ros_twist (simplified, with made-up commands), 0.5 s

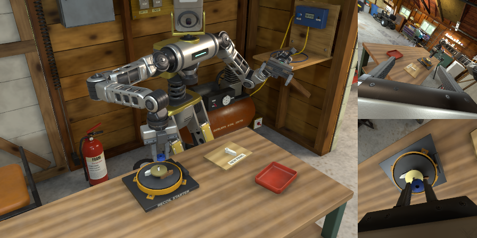R 359 -505 120, 0 0 -100, 47 89 0, 30. L 431 108 236, 28 -96 -7, -90 -29 32, 110. Base. Camera 1015 -1079 745, -61 62 -49, 73 69 -4

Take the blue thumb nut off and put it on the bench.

right_twist: {linear: {x: 0.021, y: 0.053, z: -0.012}, angular: {x: 0.01, y: -0.01, z: -0.69}}
right_gripper: {position: 0.026}
left_twist: {linear: {x: 0.000, y: 0.000, z: 0.000}, angular: {x: 0.00, y: 0.00, z: 0.00}}
left_gripper: {position: 0.110}
cmd_vel: {linear: {x: 0.000, y: 0.000}, angular: {z: 0.000}}
